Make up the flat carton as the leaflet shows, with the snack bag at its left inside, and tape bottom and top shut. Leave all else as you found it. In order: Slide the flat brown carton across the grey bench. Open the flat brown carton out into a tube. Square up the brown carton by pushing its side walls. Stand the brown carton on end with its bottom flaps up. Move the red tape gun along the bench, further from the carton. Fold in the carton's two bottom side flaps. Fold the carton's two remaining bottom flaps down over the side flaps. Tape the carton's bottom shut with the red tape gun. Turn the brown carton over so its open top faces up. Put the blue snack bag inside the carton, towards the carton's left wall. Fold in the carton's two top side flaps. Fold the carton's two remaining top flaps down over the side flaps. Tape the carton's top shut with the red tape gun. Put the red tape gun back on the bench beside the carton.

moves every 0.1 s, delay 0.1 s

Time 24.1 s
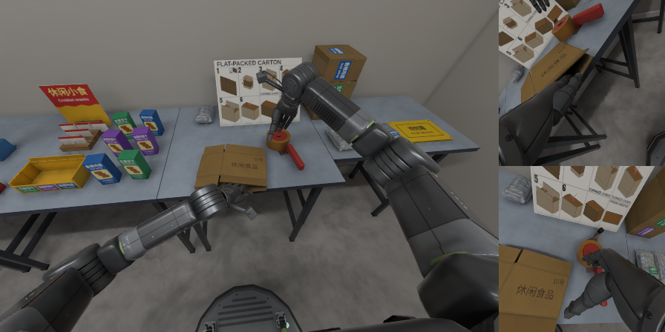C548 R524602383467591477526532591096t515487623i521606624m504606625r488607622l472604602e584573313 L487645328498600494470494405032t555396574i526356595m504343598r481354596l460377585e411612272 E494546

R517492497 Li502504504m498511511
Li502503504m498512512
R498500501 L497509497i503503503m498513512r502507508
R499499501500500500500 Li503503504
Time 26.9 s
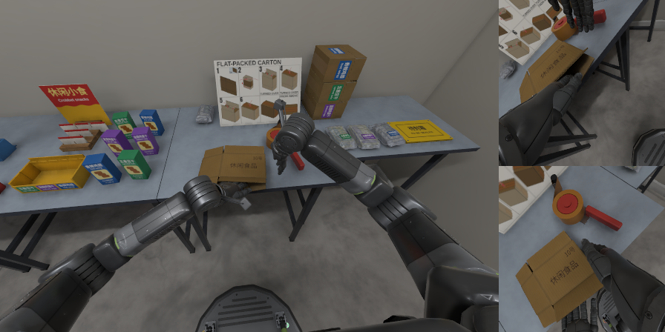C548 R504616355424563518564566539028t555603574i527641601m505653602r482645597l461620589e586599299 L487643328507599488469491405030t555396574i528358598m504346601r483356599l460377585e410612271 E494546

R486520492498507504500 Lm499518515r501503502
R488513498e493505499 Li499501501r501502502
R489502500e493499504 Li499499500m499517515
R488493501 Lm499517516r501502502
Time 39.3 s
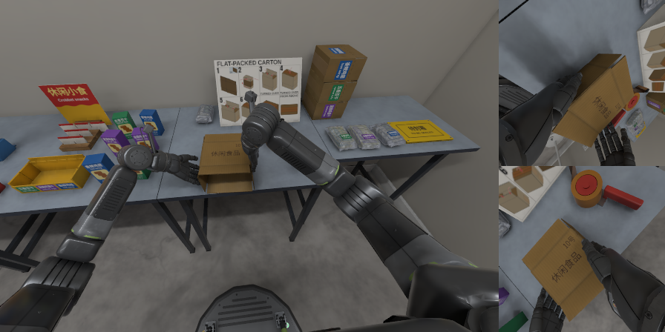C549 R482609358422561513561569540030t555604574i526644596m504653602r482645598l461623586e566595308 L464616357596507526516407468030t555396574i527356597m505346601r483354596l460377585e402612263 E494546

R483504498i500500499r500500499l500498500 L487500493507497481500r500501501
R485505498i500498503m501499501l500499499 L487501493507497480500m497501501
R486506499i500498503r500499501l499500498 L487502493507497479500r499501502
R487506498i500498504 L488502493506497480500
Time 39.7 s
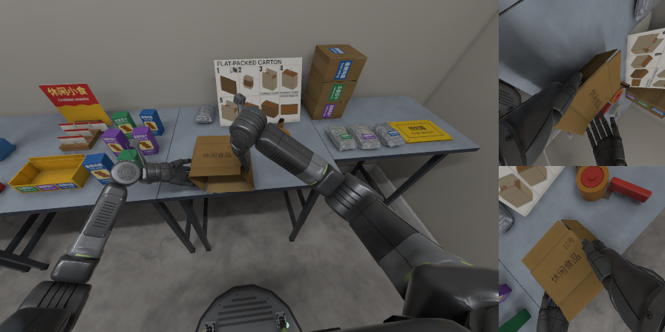C548 R476611357422561514561568540031t555604574i526643596m504655600r482646595l460623583e562595308 L458615355594481529495409459030t555396574i527356597m504346601r483355597l460377585e404618253 E494546

R489505498i500499502m501497503l499500500 L491502495505497483500r499501502
R492504498i500500501l500500502 L494501496504498487500r498500500
Ri500501499m500496505r500497504l501499503
Rm500497504r500496505l501499503 L501499498501500496500
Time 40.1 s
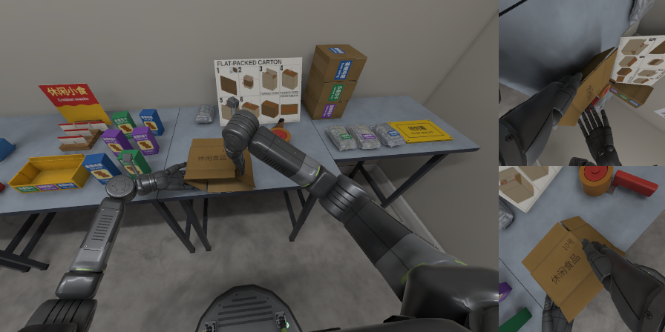C549 R472612357422562514561568540031t555604574i526642598m505655599r483647594l460623584e559596308 L454616353588465531482413454030t555396574i527356596m503346601r483355598l460377585e407622248 E494546

Rm499496505l501499501
R499500499m499495505r500495505l500499501 Lm500501502
Rm499495505r499495505l500500501
Rm499495505r499495505l500501500 Li500501501m500502502r497501500
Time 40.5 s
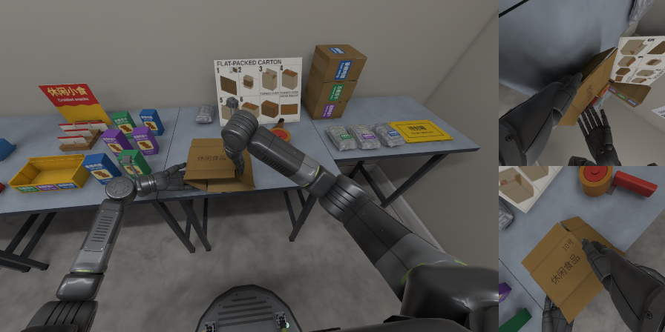C549 R472612357423562514562568540030t555604574i526643597m505654600r483646596l460623585e559596308 L454616353588465531482413454030t555396574i527356596m503346602r483355597l460377585e407622248 E494546

Rm499495506 Lm500501501
Rr500495506
R501498498m499495506l500499500 L506497500499501501500m500502502r497501502
R503497499r500495506 L509497501498502505500m501501501r497501502
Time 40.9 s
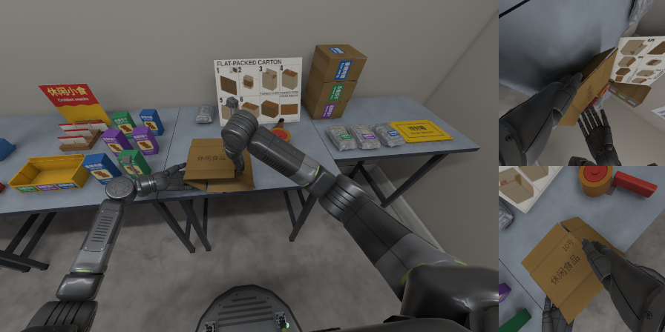C549 R473612357423562514562568540030t555604574i526643597m504654602r482645597l461622587e559596308 L455616354589466531483413454030t555396574i527357597m504346602r483356597l460377585e407622248 E494546

R508495499l500499500 L513496503496504510500
R511493499l499502497 L516495504495505514500t499500500m501501501r497500500
R515492500m500497503l499503496 L518495505493505517500t501500500m500501501
R516492501r500498502 L518496505493504518500t502501500r497499499
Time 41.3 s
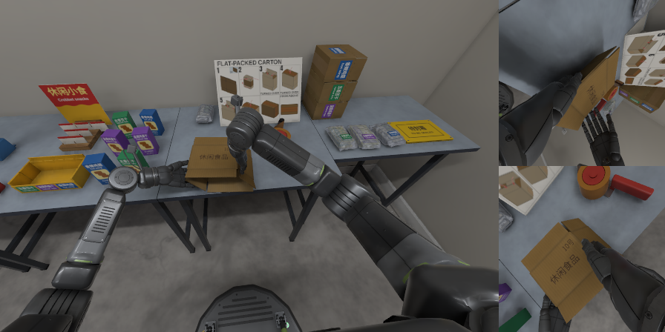C549 R476610357422561514561568540029t555604574i526643597m504651604r482642600l461620589e562595308 L460615355595485528498408461029t555396574i527357597m505347603r483356598l460377585e403617255 E494546

R518493500m501499502r501499501 L518498505492504518500m499500500r497499499
R520494500m501500501e518498498 L515499505493503516500t499500500
R525496501m501499501r501501500e522499497 L510499504494502511500r498499498
R529498503m500501498r500502498e525499495 L502497504496502506500
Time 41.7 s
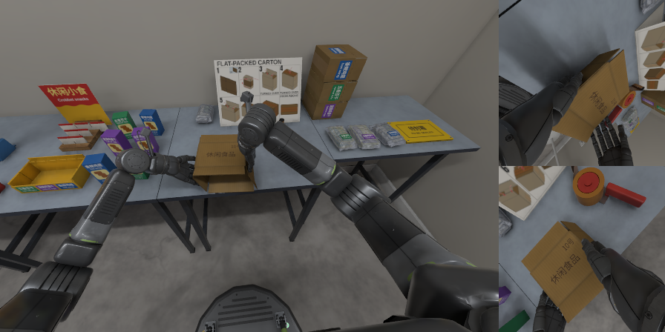C549 R484608358422561514560569540028t555604574i526643597m505650606r483642601l460621588e569595307 L465616357596509525517406469029t556397574i527357597m505348603r480355598l460377585e402611265 E494546

R532500509r500502497 L489488508m499499499r500499498
R531499514m500503496r500502497 L479480512r501500500
R520500511 L482484509500500500500m500499499r502500501
hold
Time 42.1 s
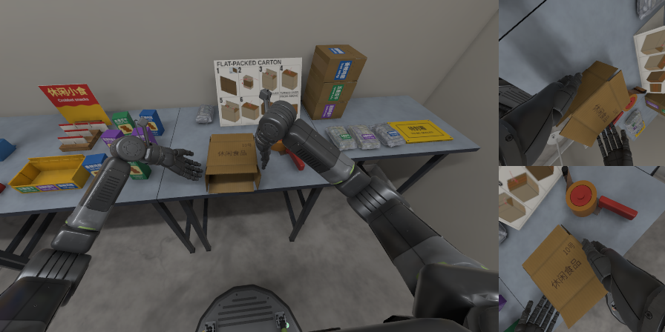C549 R495609362421560513560569540030t555604574i526643597m504653602r483645598l460621588e577595305 L459611361597511523518406471030t555396574i527357597m504347602r481355597l460377585e400607269 E494546

hold
Lr501500500
Lr500499499
R501499499
hold
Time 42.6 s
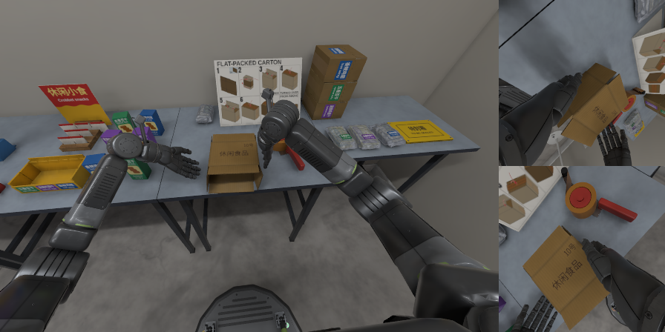C549 R495609362422560513560569540030t555604574i526643597m504653602r483645597l460621588e577595305 L459611361597511523518406471030t555396574i527357597m504346602r482354596l460377585e400607269 E494546

R502499500 L501499499r500501501
hold
hold
hold
R498499496 L506502498
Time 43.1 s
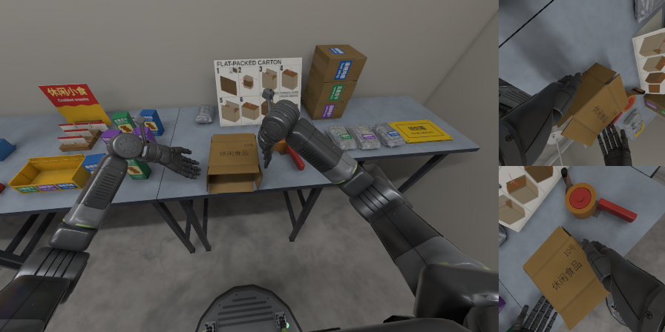C549 R495609362421560513560569540030t555604574i526643597m504653602r483645597l460621588e577595305 L459611361597511523518406471030t555396574i527357597m504346602r482355597l460377585e400607269 E494546

R495499493500501500500l500499501 L512506496500501500500
R493499491l500502497 L515509495
R493498492500501500500 L513508495500501500500
R491498493500501500500 L512507495500501500500
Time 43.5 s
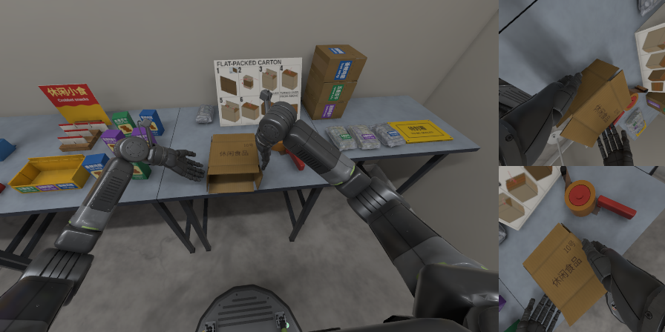C549 R493608360422561514561569540030t555604574i526643597m504653602r483645597l461620589e575595305 L464614360597511522518406471030t555396574i527357597m504346602r482355597l460377585e402609268 E494546

R488498494 L510505496
R481499495500501500500 L505503496501500498500
R476500497 L499501496502500496500
R474501498l499502497 L493500495504499490500m500501501
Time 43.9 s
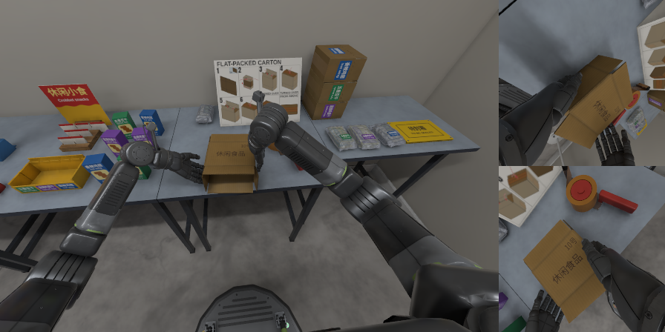C548 R486608358422561515561569539030t555604574i526643597m504653602r483645597l461621588e569596307 L466616359597509522516406469030t555396574i527357597m505346602r483354597l460377585e403610267 E494546

R477503499l499502496 L489500493506497485500r500501501
R480504498l499502496 L487500492507496482500m499501501
R483505498l499502496 L487501492508496481500r499500500
R485506498l499502496e490500501 L486502493507496480500r499501500
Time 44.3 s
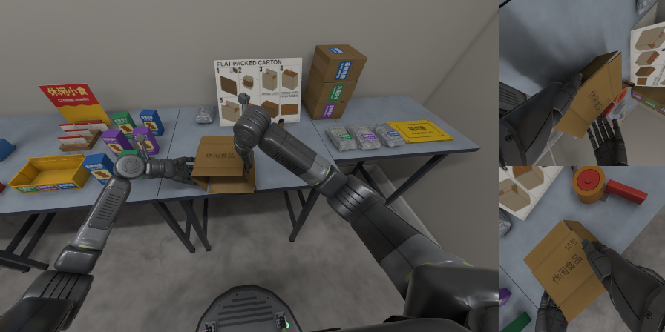C548 R478610358422561515562569539030t555604574i526643597m505655600r483646596l460622587e562596308 L461615356596487526498408461030t555396574i527357597m505346602r483355597l460377585e404616257 E494546

R487506498l500502496 L487502494506496480500m499501501
R489505499r499498502l500499500 L491502496505497484500r498501500
R493503499r499498503 L495501497503498489500r498502502
R497501499m499497504l500499501 L499499498502499493500
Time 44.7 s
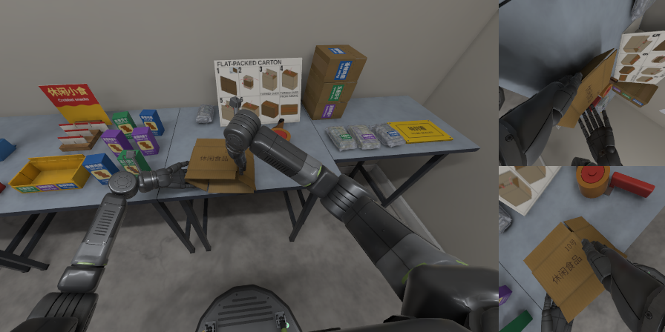C548 R474612358423562516562568539031t555604574i526643597m505656599r482647595l461620588e559596308 L456616355590466529482413455030t555396574i527357597m504347602r483356597l460377585e407621251 E494546

Rr499497504l500503496
Rm499496505r499498502
Rm500496506l499503495
Rr499497503
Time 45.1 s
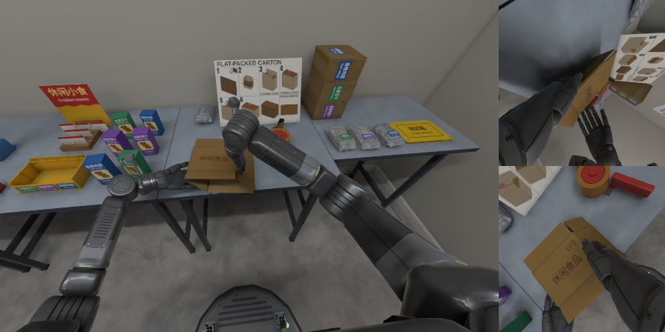C548 R473613358423562516563568539031t555604574i526643597m504656599r482647595l461621588e559596308 L455616355589464529480413454030t555396574i527357597m504346602r483356597l460377585e408622250 E494546

Rr500496505l499502497 Lr498501502
Rm499494506r500495505l500499501
Rm499494507 Lm500501501
Rm499494506r499495505l500502497 Lr498500500
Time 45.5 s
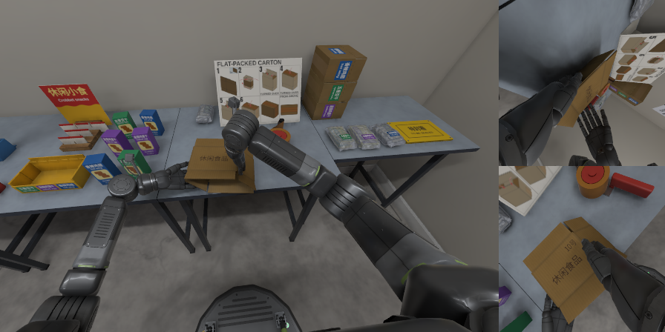C548 R474613358423562516563567539030t555604574i526643597m505655601r483645597l461620589e559596308 L455616355589464529480413454030t555396574i527357597m504346602r483355598l460377585e408622250 E494546

Rm499495505l499504495 L503498499
Rm499496504r499495506
R497500498m499495505
Rm499495506r500496505l500499500 Lm501501502
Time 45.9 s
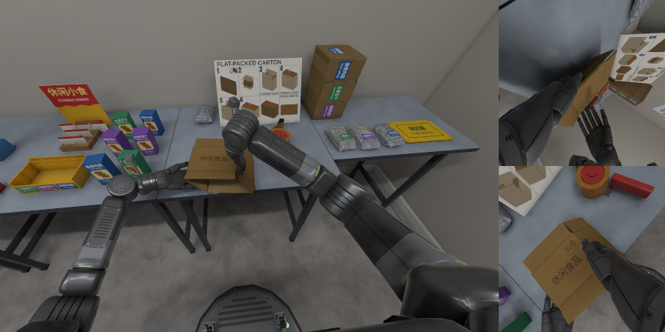C548 R474613358424562516563567539030t555604574i526643597m504654601r482645597l460622587e559595308 L455616355589464529480413454030t555396574i527357597m504346601r483355598l460377585e408622250 E494546

hold
Ll499500500
Rm499494506l499503495
Rl499504494 Lm500502502
R498500498l499504494 L504498500500501499500i500500499l500501501
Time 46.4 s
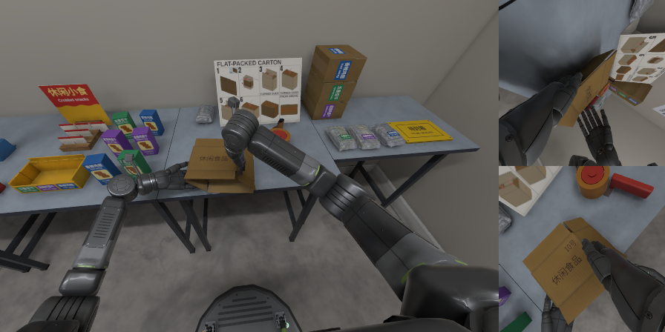C548 R474613358424563516563567539030t555604574i526643597m504654601r482645597l460620588e559595309 L455616355589464529480413454030t555396574i527357597m504346602r483355597l460377585e408622250 E494546

R500499498m500494507l500503496 L506498500499501501500r497500500
R503498498l500499501 L508497501498502505500m500501500
R507495499l500499501 L512496503497503510500i500499500m500501501
R511493499l499502497 L516495504495504514500i500500501
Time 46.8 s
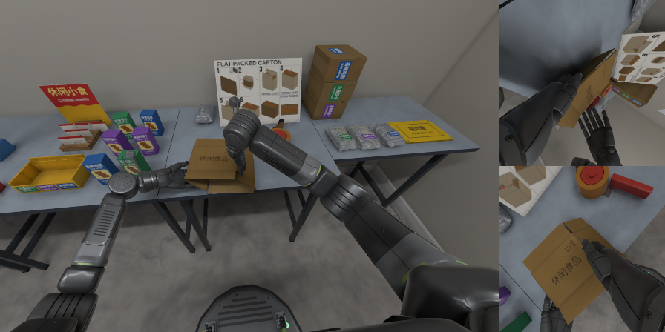C548 R475612358423562516562568539029t555604574i526643597m504652604r482643600l461619590e560596308 L457616355592473528487411457030t555396574i527356596m504347602r483356598l460377585e406620252 E494546

R514492499m499496504r499497503 L518496505494504517500t503501500i500500501m500500501
R516493500 L518497505494504518500m500500499
R517494500l500503496 L518498505493504518500r498499499l501500500
R519494500m500498502r500499501 L516498505493504516500t501500501m500499498r498498498
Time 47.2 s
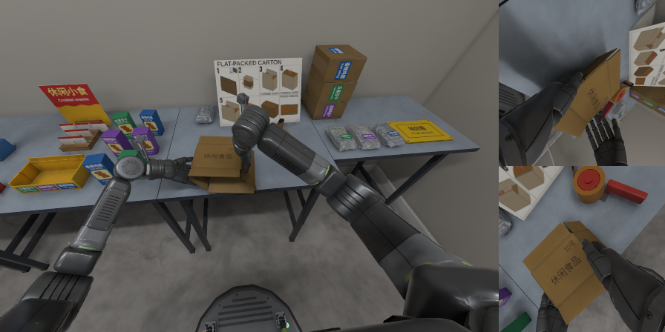C548 R480609358422561515562568539028t555604574i526643597m504650606r482641602l460620589e565595308 L464616357597498524507407465030t558397574i527356597m505348603r482356599l460378585e402613262 E494546

R524495500m500499501r501503497 L511499504494503512500t497499501m500499499
R530497501r501504495e526500495 L504498504496501507500r499499499
R533499507m500503497e527498495 L490489507t498499500m500501501r500501501
R532500514m501504495e524497496 L479481512499500501500
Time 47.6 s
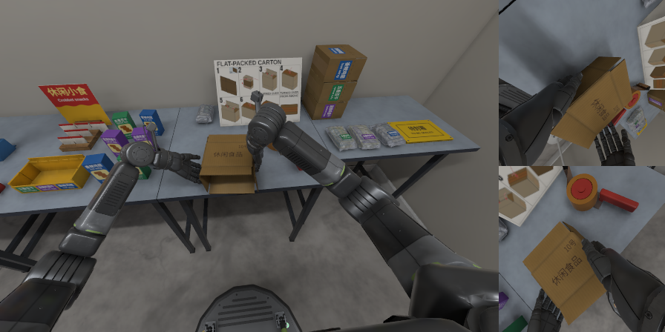C549 R491608359422561515561569539028t555604574i526643597m504649607r482644598l461621588e574595306 L465615360597511522518406471030t556396575i527356597m505347602r480355598l461378585e402609268 E494546

R520500511r500501499 L482483510m500499500r501500499
Rm500502497 L492493504r502499499
Rm500501499 L499498499
Lr501500500
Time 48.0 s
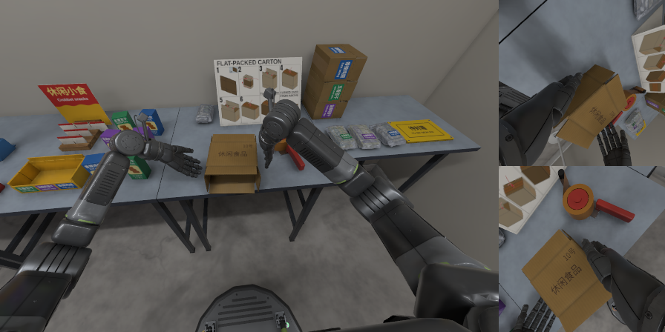C549 R496608362422561515561569539030t555604574i526643597m504653602r482645597l461621588e577595305 L460611362597512521518406471030t556396574i527356597m505346602r482354597l461377585e401606270 E494546

hold
R501499500
R501500499501500501500 L501499499501500500500
R502503496507499503500 L504501496507500502500
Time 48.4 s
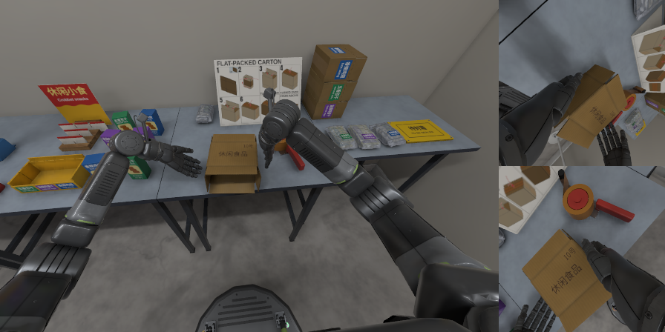C549 R496608362422560515561569539030t555604574i526643597m504653602r482645597l461621588e578595305 L460611362597512522518406471030t556396574i527356597m505346602r482355597l461377585e401606270 E494546

R503506491513498505500 L506503492514500504500
R504508489516497506500 L508505489518499506500
R503507488516497506500 L508504489519499506500
R503508489516497506500 L509504489518499506500
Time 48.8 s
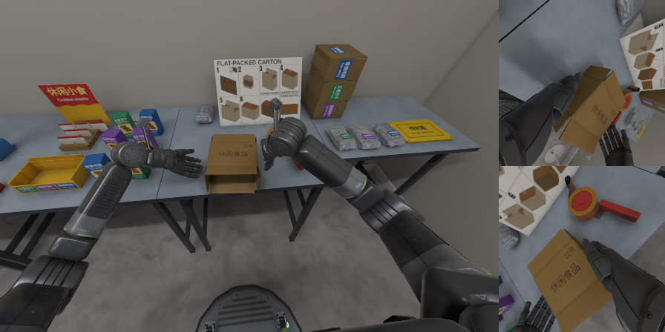C549 R497611359417551523554564554030t555604574i526643597m504653602r482645597l461621588e585601297 L463613359596513525524416451030t556396574i527356597m505346602r482355597l461377585e400610263 E494546

R503508490517498506500 L508505490518499505500
R504509490517498507500 L508505490518499505500
R503508490516497507500l500499501e519513472 L508505490518499506500
R503508490516497506500l499502497e517511472 L508504489518499506500
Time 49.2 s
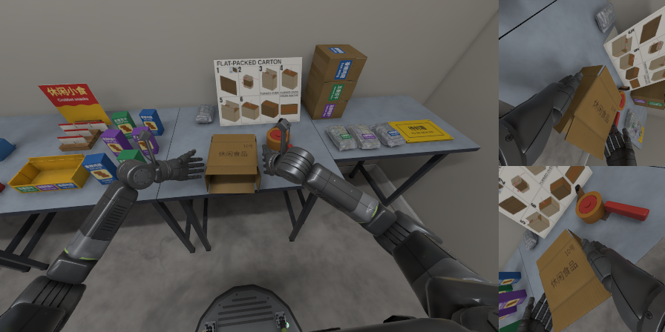C549 R498614356412537530546554570030t555604574i526643597m504653602r482645597l461620588e593608286 L466615356594514530531433432030t556396574i527356597m505346602r482355597l461377585e400615254 E494546

R503508490517498506500e514512471 L509505489518499506500
R503509489517498507500e511515469 L508506489518499505500
R503509490516497507500e507516468 L508506490518499505500e505511479
R501509491516497506500e501517468 L508506491518499505500e507510480
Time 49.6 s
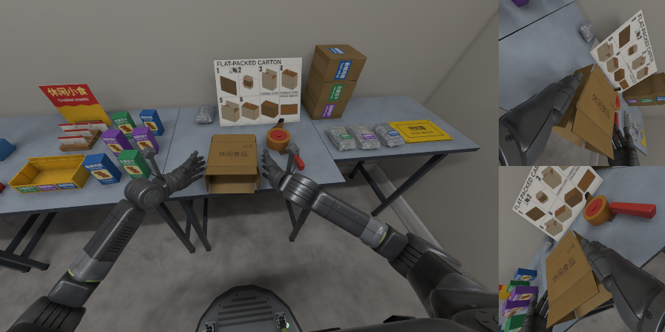C548 R499617352408521533539540583030t555604574i526643597m504653602r482645597l460621588e597613275 L469618352593514534537455419030t556396574i527356597m505346602r482355597l461377585e402620245 E494546

R499509493516498505500e495518469 L509506493518499504500e509509482
R495511495515499503500e488520473 L511509495515499502500e511509486
R492510499512500502500 L511509498512499501500
R489506500507500501500 L511506500507500500500
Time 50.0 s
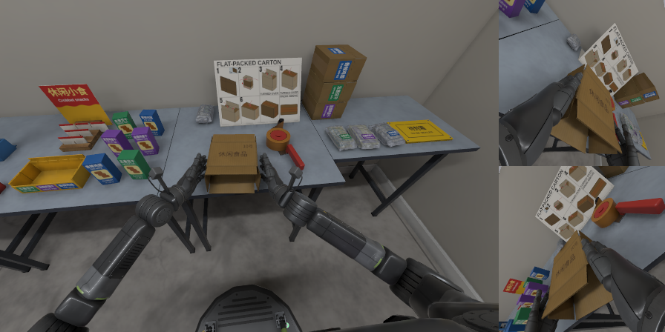C548 R497621351407510534536524590030t555604574i526643597m504653602r482645597l460621588e594620264 L473621350592510538539476411030t556396574i527356597m505346602r482355597l461377585e406624240 E494546

R490501501 L509502501
R493499500 L506500501500500500500
Lm499503503
Lm499503503
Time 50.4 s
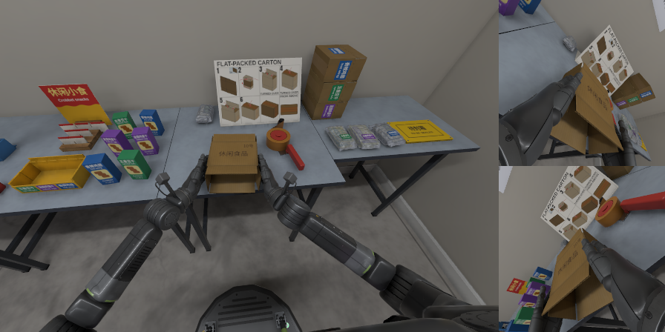C548 R495622351407509535536522591031t555604574i527645595m504655600r482645597l460621588e590623263 L475622351592509539540478411031t556396574i527356597m505345601r483354596l461377585e409625240 E494546

Rl500502497 Lm499503502r500502502
Ri500498503m500498503 Lm499501501
R499488502496499500500 L502488501496501499500m499502502r500502502
R500469504489499500500 L503469503489500499500
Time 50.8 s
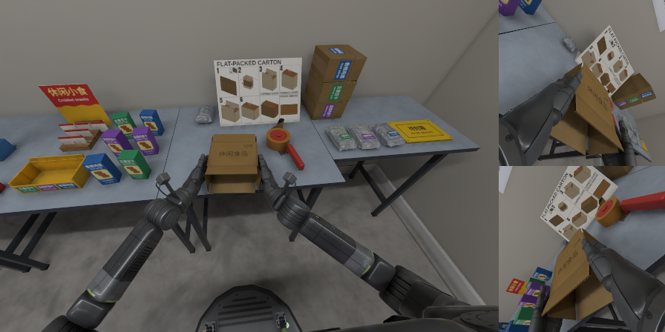C548 R495621351407510535537524590031t555604574i527645596m504655601r482645597l461621588e591622264 L475621351592510539540477411031t556396574i527356596m504345600r482354596l461377585e409625240 E494546

R501458506484497500500 L505458504484499499500r500502503
R503462505481495499500e521461547 L507461503481498498500r500502503
R505470505481494499500i501499501l499502496e520459542 L509469502481497498500i500501500m500503503
R506473505481494499500i501498502l499503496 L510471502481496498500
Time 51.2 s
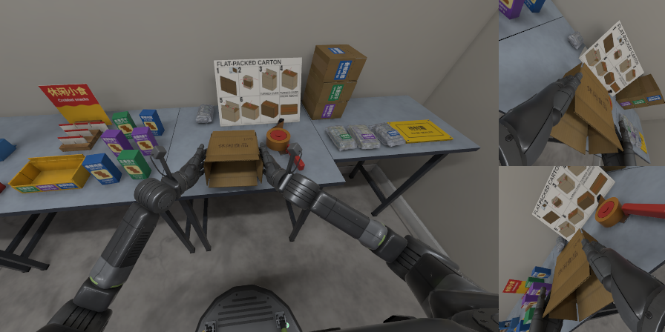C549 R496607353406518529534544583031t555604574i527644596m505654601r482645597l461621588e598609281 L477607352590518539543456421030t556396574i527356597m504346600r482354597l461377585e414625250 E494546

R506474506481493499500l499503495 L510472502481496498500i500500499m501503504r501502502
R506476506481492498500l499502496 L509475502482496497500m501502503
R506478506482492498500m499498502l500499500 L510478502482496497500i500500501m501503504r501502502
R506480507482492497500i500498502 L510480502482495497500
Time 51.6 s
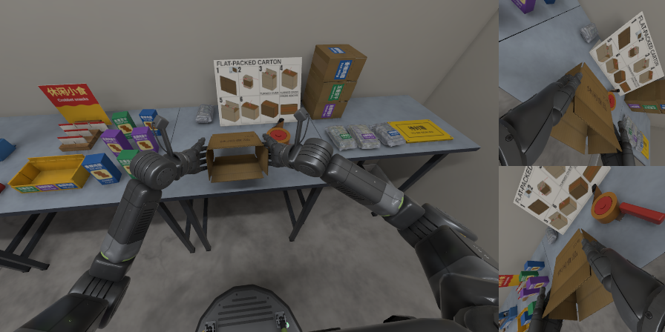C549 R499598356405526516529563572031t555604574i527644596m505654601r483645597l460621587e601595291 L480598353588525541547436439030t556396574i527356596m504346601r482355597l461377585e420620265 E494546

R506481507481492497500r500499501l500502497 L511481502482495496500r501502503e511480536
R505481507482492497500i500498502m499497503 L511482502482495496500m500504504e505476534
R505483507482492497500l500503495 L510483502482495496500i500500499r500503503e502473532
R505485507482492497500l500503495 L510485502483494495500m500504504r500501501e502473529
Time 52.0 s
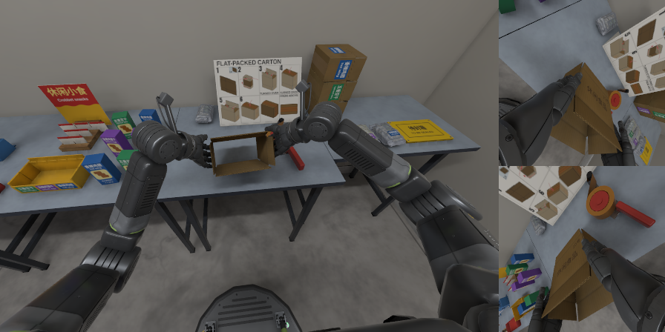C549 R502592359406533500527578557030t555604574i527643597m504654601r483645597l460621588e599585299 L483592354585532541548422461030t556396574i527356597m504346601r482355598l461377585e423611279 E494546

R505488507482492497500l500502497 L510488502483494495500i500501500m500504504r500501501e502476525
R504489507482492496500l500499501 L511490502483494494500i500500501m500504505r500502502e502477523
R503493507483492496500i500498502l500499501 L509493503484494494500i500500501e501478519
R501497507485493496500l499501498 L507498504485495494500e498481514
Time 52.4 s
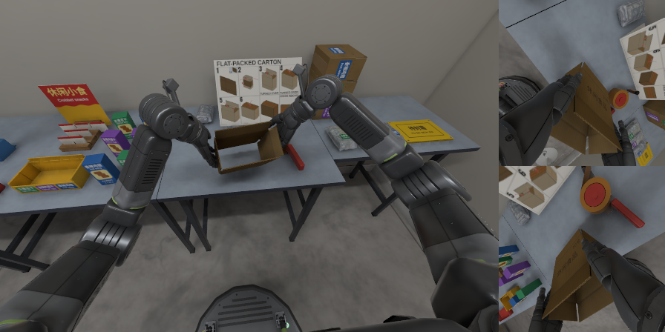C549 R505589362409537483528588539030t555604574i527643597m504653602r482645597l461620589e592578307 L487589356584536541546412485030t556396574i527356596m504346601r482355597l461377585e423602288 E494546

R499503506486495497500i500498503 L503503506487497494500e495485510
R496508506488497498500l499503496 L500508508489499495500i500500499e492488506
R493509508491499499500i500498502 L497510510492500496500i500501500e492491504
R491506511i500498502m500497503l499503496 L496506513496500497500r501503503e496493503
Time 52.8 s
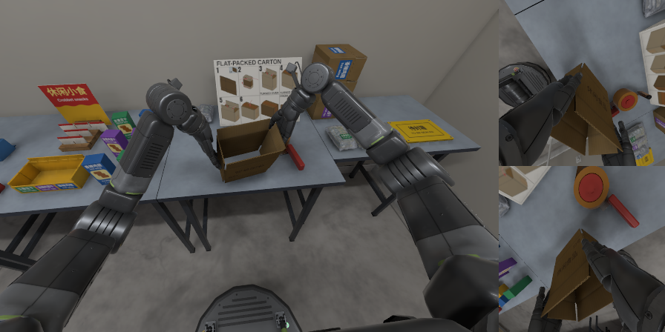C549 R505592366411538474531591526030t555604574i527643597m504653602r482645597l461621588e585575311 L487592359584539538542409500030t556396574i527356596m504346602r482355597l461377585e421597291 E494546

R491505513 L495505515i500500501e499496502
R492505513m500497504 L496504515
R492505513m500497504 L496505515
R492505512t502500500i499499502l500502497 L496506514
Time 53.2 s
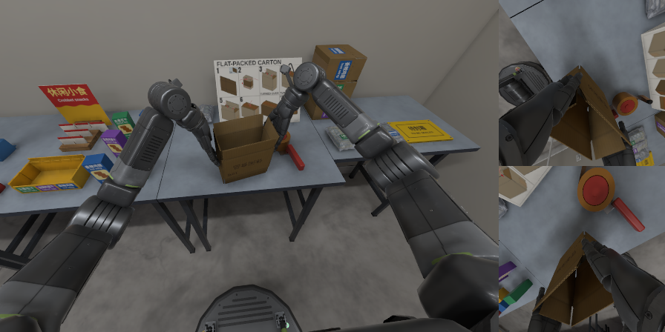C549 R503595372411538473532591525030t555604574i527643597m504653602r483645597l460621588e579574314 L485594365584539537541409502030t556396574i527356597m504347602r483356598l461377585e420595292 E494546

R493504509 L498505511r499502503
Rt500501500 L500502505i500500499
Rt498501500i499499501 Lr499501502
Li500501500
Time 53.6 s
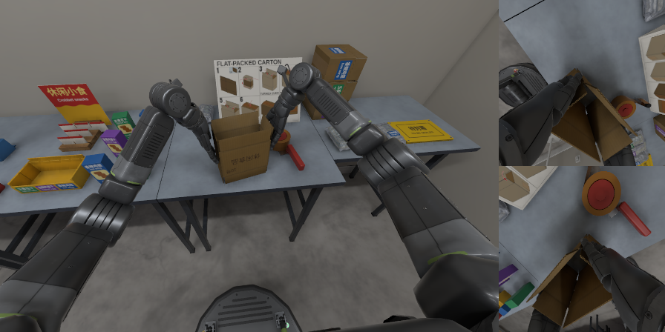C549 R502596375412538473532591525030t557604574i527643597m504653602r483645597l461621588e576573315 L483596368584539537541409502030t556396574i527357597m504347602r483356598l461377585e421594292 E494546

Rt497501500i498498502m501497503 Li500500501r499501501
Ri499499500 L501499498r499501500
R499498498t501499500 L495498495502500498500
R502497498500499502500t501499500i499500499 L487494491504500498500i500500499r499501501
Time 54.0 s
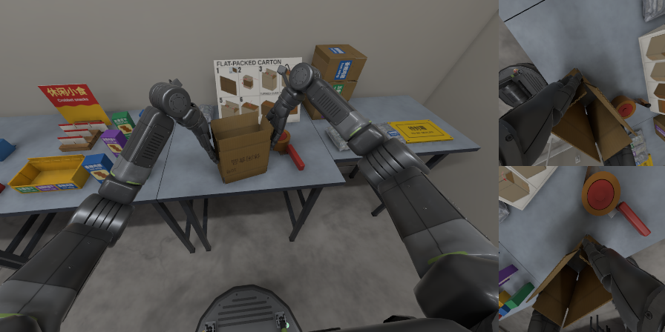C549 R502596375411538474532591525028t554604574i527642599m504652603r483644598l461621588e576573315 L483596368584539537541409501030t556396574i527356597m504347603r482356598l461377585e420594292 E494546

R504496499 L478483488505500493500i500499498
R505497499501499501500i500502496m500501499 L472471486505500486500m500501501r500499499
R506497500501500501500i501503496m500502498 L469464486505500482500i500499498m500497497
R506498500 L468462486506501482500m500497496
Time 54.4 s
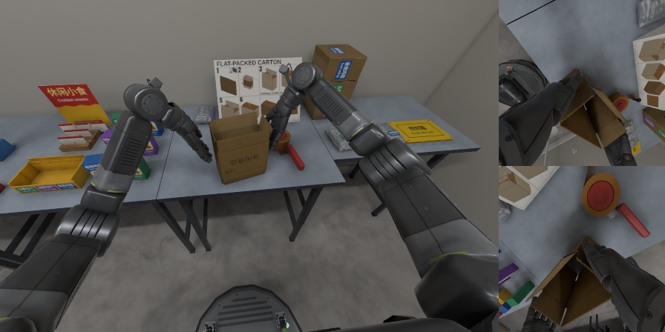C549 R504595375411537473530592527028t555604574i526640601m505652603r483644598l461621588e578574314 L473586363589523540527404495028t556396574i526358599m504349605r482356598l461377585e412598286 E494546

R506497500501500500500i501503496m500501498 L473468488508506486500
R505497500502500500500 L478476491509511492500m500499498
R505493499502500501500 L484486495511517498500m500499499
R505490498502500501500 L487492497514521504500
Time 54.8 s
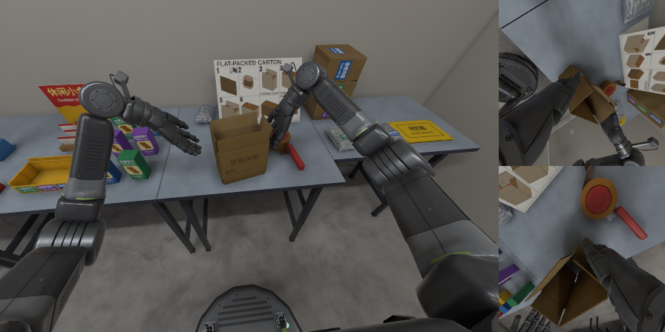C549 R506594376411537474530591528028t555604574i526641601m505653602r483644598l461621588e580573314 L464575359596507529513403480028t556396574i526359600m504347602r482355597l461377585e407598282 E494546

R505486497503500501500 L490497498515522507500
R505484496503500501500 L491498498516523508500
R504483495503500501500 L491498498515523508500
R504483496503500501500 L491497498515523508500
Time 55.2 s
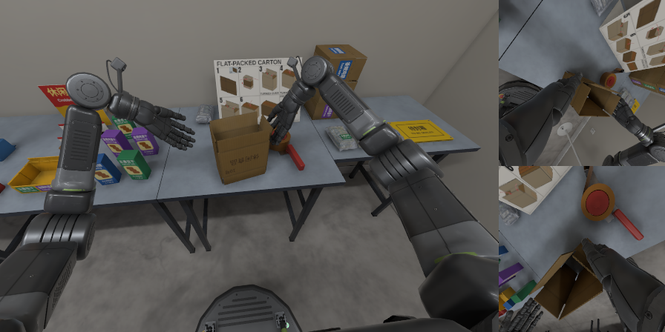C549 R508589375410537475528590532028t555604574i526641601m505653602r483644598l461621588e582572313 L460575358599514500512411457028t556396574i526359600m504347602r482355597l461377585e404593284 E494546

R504484496504500501500 L492497498515523508500
R504484496503500502500 L493497498516523507500
R504484496503500502500 L493497498516523508500
R504483496503500501500 L493496497515523508500
